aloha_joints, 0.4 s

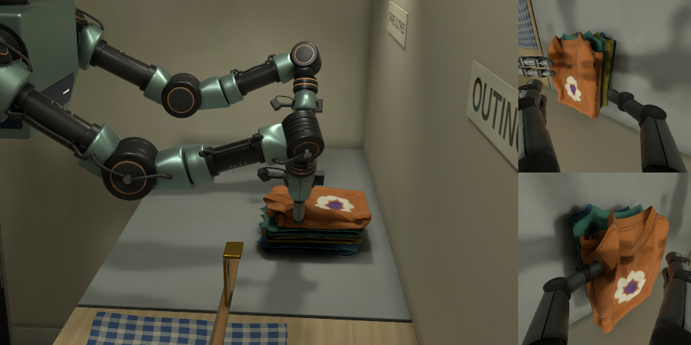R joints 49 -5 59 29 -103 -78, 643 -71 92, 0 53 -85, 1 85 53, 84, tips 0 -11 143, 12 89 139, -12 90 139. L joints 56 4 57 37 -111 -80, 656 153 152, 0 -52 -85, 1 85 -52, 84, tips 0 11 142, 12 -90 138, -12 -90 139. Torso joints 666. Base. Camera 611 -1377 628, -4 94 -33, 100 4 2
[0.970, 0.073, 0.999, 0.639, -1.929, -1.396, 0.66, 0.000, 0.011, 0.142, 0.012, -0.090, 0.138, -0.012, -0.090, 0.139, 0.849, -0.085, 1.028, 0.512, -1.802, -1.359, 0.66, 0.000, -0.011, 0.143, 0.012, 0.089, 0.139, -0.012, 0.090, 0.139, 0.666, 0.000, 0.000, 0.000]

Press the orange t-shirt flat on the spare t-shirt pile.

[0.970, 0.074, 0.998, 0.639, -1.929, -1.396, 0.66, 0.000, 0.011, 0.142, 0.012, -0.090, 0.139, -0.012, -0.089, 0.138, 0.848, -0.090, 1.030, 0.508, -1.801, -1.356, 0.66, 0.000, -0.011, 0.143, 0.012, 0.089, 0.139, -0.012, 0.089, 0.139, 0.666, 0.000, 0.000, 0.000]
